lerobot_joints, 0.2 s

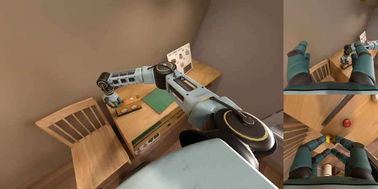R joints 83 21 -100 71 -93 76 15, 542 -93 131, 0 0 -100, -80 -59 0, 18, tips 18 -17 130, 19 17 131, -19 7 127, -19 -7 127. L joints 25 55 21 141 -98 66 -75, 435 198 561, 79 -60 -14, -61 -79 -1, 112, tips 19 66 131, 19 -66 131, -19 -66 131, -19 66 131. Torso joints 775. Base. Head -33 48. Camera 119 -42 673, 55 -37 -75, -55 -83 0
{"right_j1.pos": 82.8, "right_j2.pos": 20.7, "right_j3.pos": -99.7, "right_j4.pos": 71.1, "right_j5.pos": -92.6, "right_j6.pos": 76.3, "right_j7.pos": 14.9, "right_grip.pos": 16, "right_thumb_x.pos": 18.2, "right_thumb_y.pos": -17.4, "right_thumb_z.pos": 130.4, "right_index_x.pos": 18.6, "right_index_y.pos": 17.1, "right_index_z.pos": 130.7, "right_middle_x.pos": -18.6, "right_middle_y.pos": 7.1, "right_middle_z.pos": 127.2, "right_ring_x.pos": -18.6, "right_ring_y.pos": -6.6, "right_ring_z.pos": 127.3, "left_j1.pos": 25.0, "left_j2.pos": 55.2, "left_j3.pos": 20.5, "left_j4.pos": 141.2, "left_j5.pos": -98.4, "left_j6.pos": 66.0, "left_j7.pos": -75.0, "left_grip.pos": 100, "left_thumb_x.pos": 18.6, "left_thumb_y.pos": 66.1, "left_thumb_z.pos": 131.0, "left_index_x.pos": 18.6, "left_index_y.pos": -66.2, "left_index_z.pos": 131.0, "left_middle_x.pos": -18.6, "left_middle_y.pos": -66.2, "left_middle_z.pos": 131.0, "left_ring_x.pos": -18.6, "left_ring_y.pos": 66.2, "left_ring_z.pos": 131.0, "t1.pos": 775.3, "forward.pos": 0.0, "left.pos": 0.0, "turn_left.pos": 0.0, "pan.pos": -33.4, "tilt.pos": 48.4}

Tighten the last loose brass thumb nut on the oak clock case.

{"right_j1.pos": 82.3, "right_j2.pos": 18.7, "right_j3.pos": -98.8, "right_j4.pos": 67.5, "right_j5.pos": -93.0, "right_j6.pos": 76.5, "right_j7.pos": 48.3, "right_grip.pos": 3, "right_thumb_x.pos": 18.3, "right_thumb_y.pos": -9.1, "right_thumb_z.pos": 128.3, "right_index_x.pos": 18.6, "right_index_y.pos": 5.0, "right_index_z.pos": 125.7, "right_middle_x.pos": -18.6, "right_middle_y.pos": 4.7, "right_middle_z.pos": 126.2, "right_ring_x.pos": -18.6, "right_ring_y.pos": -4.2, "right_ring_z.pos": 126.3, "left_j1.pos": 24.9, "left_j2.pos": 55.1, "left_j3.pos": 20.5, "left_j4.pos": 141.2, "left_j5.pos": -98.4, "left_j6.pos": 66.0, "left_j7.pos": -75.0, "left_grip.pos": 100, "left_thumb_x.pos": 18.6, "left_thumb_y.pos": 66.1, "left_thumb_z.pos": 131.0, "left_index_x.pos": 18.6, "left_index_y.pos": -66.2, "left_index_z.pos": 131.0, "left_middle_x.pos": -18.6, "left_middle_y.pos": -66.2, "left_middle_z.pos": 131.0, "left_ring_x.pos": -18.6, "left_ring_y.pos": 66.2, "left_ring_z.pos": 131.0, "t1.pos": 775.3, "forward.pos": 0.0, "left.pos": -0.1, "turn_left.pos": 0.0, "pan.pos": -33.4, "tilt.pos": 48.4}
